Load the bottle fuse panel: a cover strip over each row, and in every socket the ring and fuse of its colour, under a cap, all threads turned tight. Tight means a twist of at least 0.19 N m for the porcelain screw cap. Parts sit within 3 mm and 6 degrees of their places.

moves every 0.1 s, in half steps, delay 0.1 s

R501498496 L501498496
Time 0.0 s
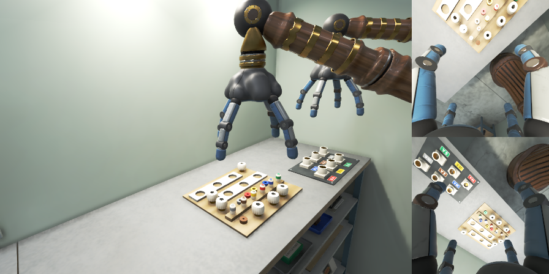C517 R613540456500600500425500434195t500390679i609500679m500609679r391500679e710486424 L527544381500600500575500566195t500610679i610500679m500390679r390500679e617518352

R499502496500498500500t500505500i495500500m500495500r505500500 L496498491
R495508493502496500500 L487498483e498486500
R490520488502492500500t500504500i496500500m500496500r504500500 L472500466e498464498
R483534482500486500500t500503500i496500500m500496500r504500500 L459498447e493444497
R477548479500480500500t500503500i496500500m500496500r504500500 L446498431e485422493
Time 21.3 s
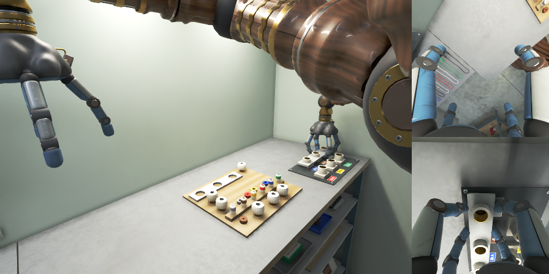C517 R653616531500600500495500400076t500452678i549503679m503547678r453498678e711517449 L425526343500600500575500566195t500610679i610500679m500390679r390500679e518468386

Rt500498500i502499500m499502500r498501500
Rt500498500i502499500m499502500r497501500
Rt500494500i505498500m498507500r493502500
Rt500494500i506497500m497508500r492502500
Rm497505500r495502500
Ri501499500
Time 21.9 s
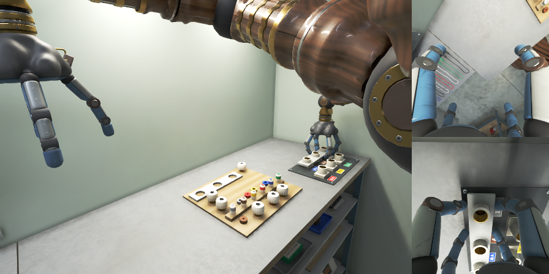C517 R653616531500600500495500400092t500444678i557500679m501556678r444499678e711517449 L425526343500600500575500566195t500610679i610500679m500390679r390500679e518468386

hold
hold
R500488498
R498476498t500501500i498500500m500498500r502500500
R495462495500502500500t500504500i495500500m500496500r504500500e497478506
R489450492500504500500e497472506
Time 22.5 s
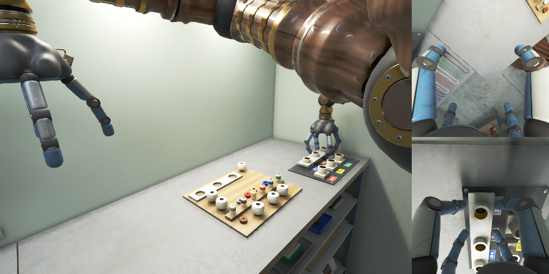C517 R653612531500600500494500400090t500445678i554500679m500554678r445500678e711514449 L425526343500600500575500566195t500610679i610500679m500390679r390500679e518468386

R473448483500512500500t500504500i495500500m500496500r504500500e497476504
R454454473500522500500t500504500i495500500m500496500r504500500e490478510
R432472461500532500500i495500500r504500500e483484515
R414484451500542500500t500503500i495500500m500496500r504500500e476496520
R401494444500550500500t500503500i495500500r504500500e469504525
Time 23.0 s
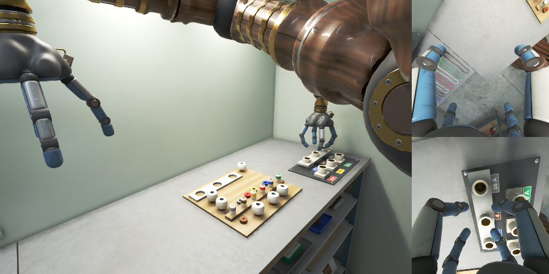C517 R638602523501600500470500405078t500451678i547500679m500549678r451500678e709508451 L425526343500600500575500566195t500610679i610500679m500390679r390500679e518468386

R394500439500556500500t500503500i495500500m500496500r504500500e459506531
R390498438500558500500t500503500i495500500r504500500e453510534
R390498436500558502500t500503500i495500500m500496500r504500500e446510536
R390498436500558502500t500503501i495500501r504500501e447512535
R392498438500558502500t500503501i495500501m500496501r504500501e438514537
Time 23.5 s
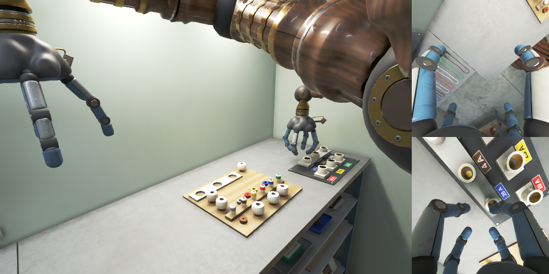C517 R608603507501600501424501434068t500456678i540500679m500544678r457500679e698510459 L425526343500600500575500566195t500610679i610500679m500390679r390500679e518469386

R392498438500558502500t500504501i495500500m500497501r504500501e427516539
R392498436498560500500t500505500i493500499m500496500r506500500e423516538
R390498436500560500500t500506500i493500500m500495500r506500500e418518537
R390498436500558502500t500506500i494500500m500495500r507500500e412520534
R392498438500558502500t500506500i494500500m500495500r506500500e411522530
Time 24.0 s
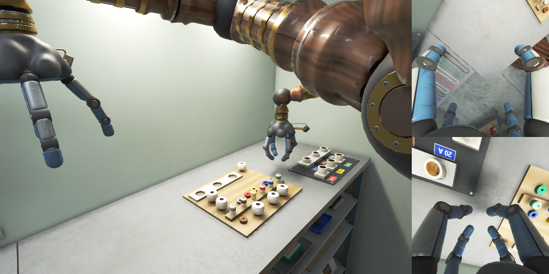C517 R577603491501600500401501485055t500463679i531500679m500538679r465500679e677513469 L425526343500600500575500566195t500610679i610500679m500390679r390500679e519469386

R392498438500558502500t500506500i494500500m500495500r506500500e405522527
R392498438500558500500t500506500i494500500m500495500r507500500e400520524
R392498438500558500500t500506500i494500500m500495500r507500500e395522518
R390498436500558502500t500506500i494500500m500495500r507500500e394526512
R390498436500560502500t500506500i494500499m500494500r507500499e391520508
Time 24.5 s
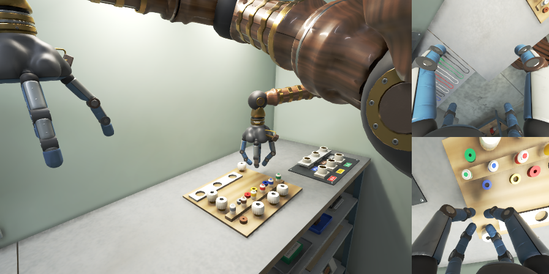C517 R546603475501600500408501540038t500473679i523500680m500531679r474500680e649518475 L425526343500600500575500566195t500610679i610500679m500390679r390500679e519468386

R392498438502560500500t500506500i493500499m500494500r507500499e390522501
R392498438502558500500t500506499i494500499m500494499r507500499e385522494
R392500436502558502500t500506500i495500500m500494500r506500500e386518488
R392498436500558502500t500505500i495500500m500495500r505500500e385514482
R394498439500558502500t500505500i495500500m500495500r505500500e386512476
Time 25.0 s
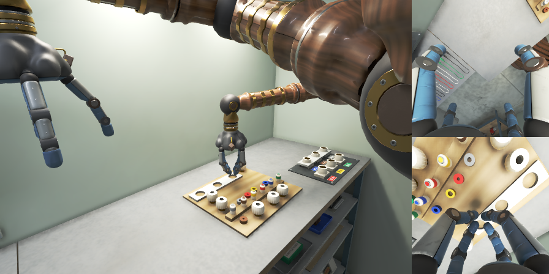C517 R516603458501600499444501583021t500482679i514500679m500522679r484500679e618522473 L425526343500600500575500566195t500610679i610500679m500390679r390500679e519468386

R397498442502558502500t500506500i495500500m500494500r506500500
R409498446502556502500t500505500i494500500m500494500r506500500
R423498455502552502500t500505500i494500500m500494500r506500500
R440498464502544502500t500506499m500494499r506500499e434508471
R454498473502534502500t500507499m500494500e449498478
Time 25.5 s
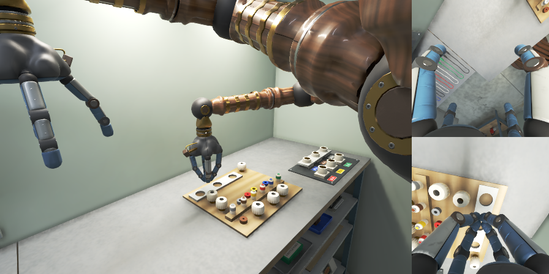C517 R492603445501600500492500600008t500488680i509501681m500516680r489500681e594525465 L425526343500600500575500566195t500610679i610500679m500390679r390500679e519468386

R469498482502522502500m500493499e467502483
R484498489500512502500m500492499e480504490
R495498495500506502500t500506497i494499497m500494497r506499497e489504494
Rt500508496i492499495m500492495r509499495
Rr509499496
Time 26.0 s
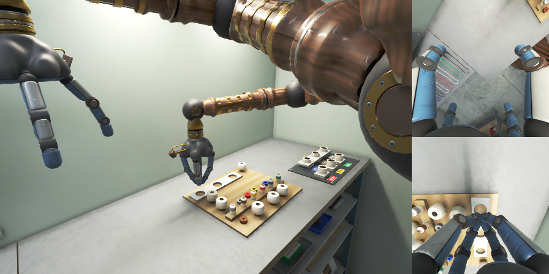C517 R487603442501600500504500600005t500489681i509501681m500514681r490501681e589525463 L425526343500600500575500566195t500610679i610500679m500390679r390500679e519468386

Rt500508496i492499495m500491495r509499495
hold
Rt500507496
Ri492499496r508499496
R502498500
Rr508500496
Rt500506496i493500495m500492495
hold
Ri493500496m499492496
R502504498m499492496
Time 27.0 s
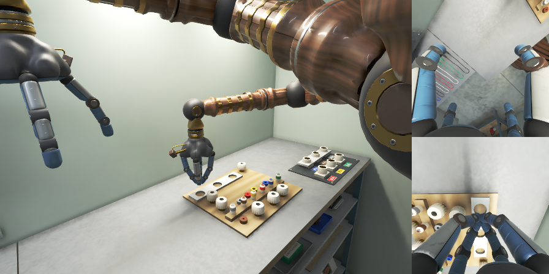C517 R487603443500600500504500600005t500490680i510502680m500514680r490502681e589525463 L425526343500600500575500566195t500610679i610500679m500390679r390500679e519468386

R502512498r507500496
R502526498
R502540498i494500496
R502544498t500505497
R500536500
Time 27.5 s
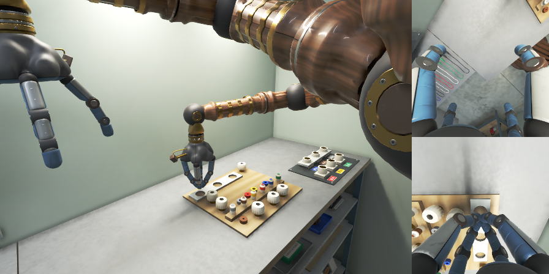C517 R487610443500600500504500600005t500490680i510502680m500514681r490502680e589530462 L425526343500600500575500566195t500610679i610500679m500390679r390500679e519468386

R500526498m499492496r507501496e493510495
R503518496i494501497
R499508496
R496502491r506501496
R487498483i494500497m499493496
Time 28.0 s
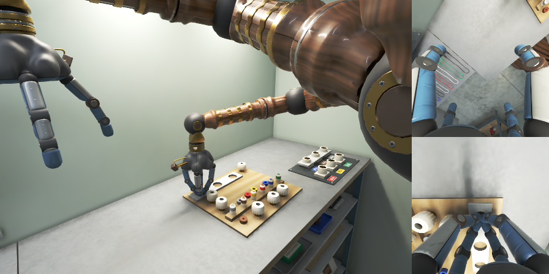C517 R487616442500600500504500600005t500490680i510502680m500514681r490502680e588532461 L425526343500600500575500566195t500610679i610500679m500390679r390500679e519468386

R476498475m500493496r506500496
R468498467t500504497
R459498460e451498470
R456498455e445494467
R454498452
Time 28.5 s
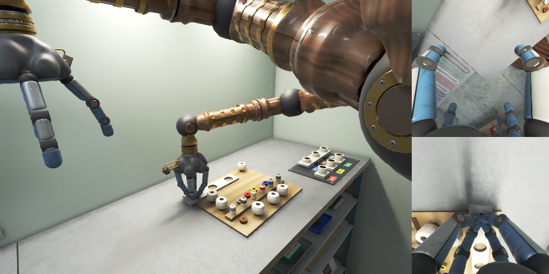C517 R478616434500600500504500600005t500489679i510502680m499514680r490502680e578532455 L425526343500600500575500566195t500610679i610500679m500390679r390500679e519468386

R456500455i495500497
R457498457
R461498460m499493496
R468498467r506500497
R478498475e472496476
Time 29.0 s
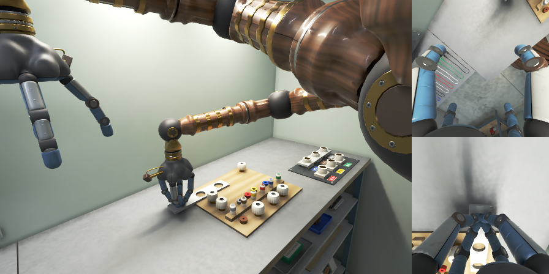C517 R466616423501600500504500600005t500489679i510502679m499514680r490502680e566532446 L425526343500600500575500566195t500610679i610500679m500390679r390500679e519468386

R489498486m499494497
R495498493
Rt500504498
hold
Rm500494497
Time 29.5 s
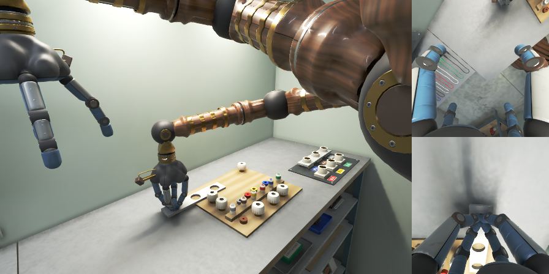C517 R463616420500600500504500600006t500489679i510502679m499515680r490502680e563532444 L425526343500600500575500566195t500610679i610500679m500390679r390500679e519468386

Ri496500497r505500497
R502494498
R502488498
R506480503t500499499i500500499m500499498r500500499
R509474506t500479502i521500503m500518501r480500502
R516474511t500459501i539500503m500541502r462500503
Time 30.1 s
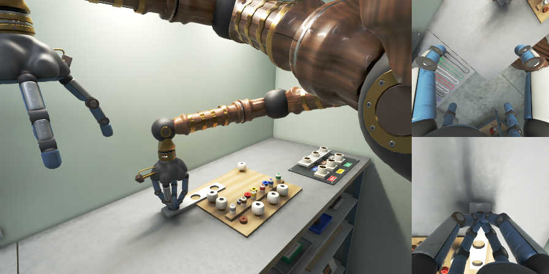C517 R463613421500600500504500600014t500484679i514502679m499517679r486501679e564530446 L425526342500600500575500566195t500610679i610500679m500390679r390500679e519468386

R523484519t500461500i545500500m500540500r456500500
R523492521t500477497m500529498r467499498
R517496516t500488498i517499498m500512498r483499498
R511498508i506499499r494499499
Rt500497501
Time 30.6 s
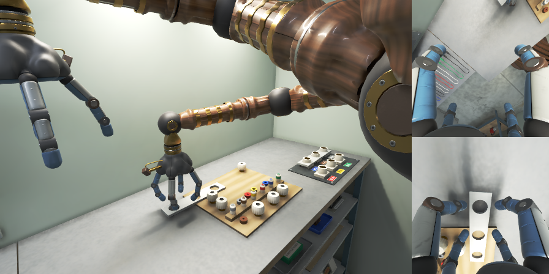C517 R468610425500600500504500600095t500442679i558501679m499557679r442501679e569530450 L425526343500600500575500566195t500610679i610500679m500390679r390500679e519468386

Rt500500501i500499500
Rt500501500i499499500m500499500r501500500
hold
hold
Rt500501500i499500500
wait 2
R503508496500506500500e493500495
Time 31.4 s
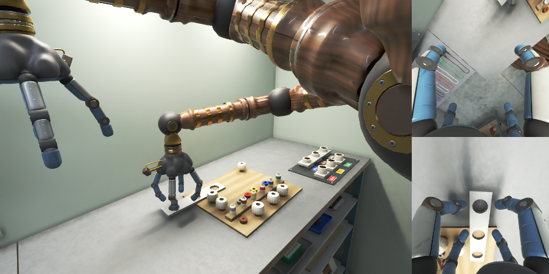C517 R468611425500600500504500600093t500444679i557500679m499557679r443500679e569530449 L425526343500600500575500566195t500610679i610500679m500390679r390500679e519468386

R503520494500510500500
R501528496500508500500
R502532498
R502524498
R502514498
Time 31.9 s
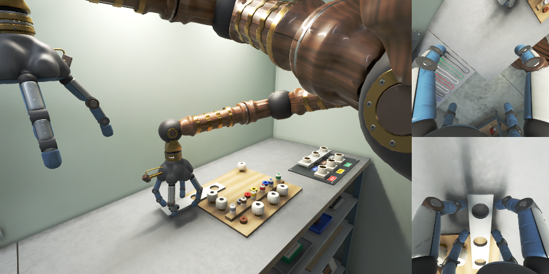C517 R468618424501600500509500600093t500444679i557500679m499557679r443500679e568533448 L425526343500600500575500566195t500610679i610500679m500390679r390500679e519468386

hold
hold
Rt500503500i497500500m501497500r503500500
Rt500509500i491500500m501491500r509500500
Rt500512500i488500500m500487500r513500500
Rt500512500i487500500m500487500r513500500
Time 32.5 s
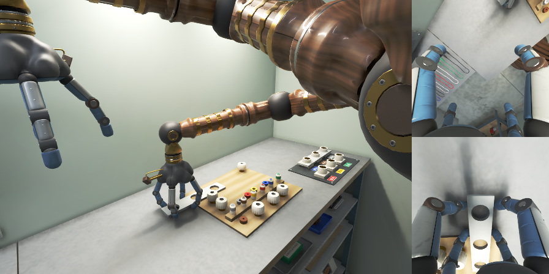C517 R468619424500600500509500600083t500449679i552500679m500552679r448500679e568534448 L425526343500600500575500566195t500610679i610500679m500390679r390500679e519468386

Rt500503499i495499498m499495498r505500498
Rt500507496i486497495m498487495r512501495
Rt500513494i478497491m498479491r520502491
Rt500515495i477496492m498479492r521503492
Rt500514495r519505493
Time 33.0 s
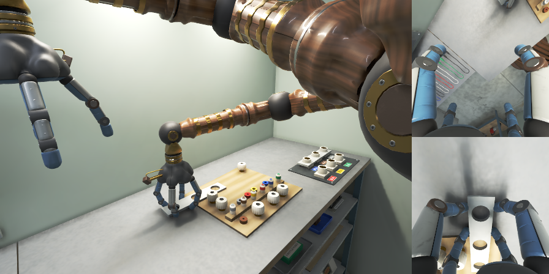C517 R468619424500600500509500600075t500452678i548503678m503547678r453497678e569534448 L425526343500600500575500566195t500610679i610500679m500390679r390500679e519468386

Ri480493493m495482494r518506494
Rr518507494
Ri480492493
hold
Ri479490493m494482494r518508494
R502488500
R502478500
R502462498i479489493m493482494r518509494
R504448499e495472505
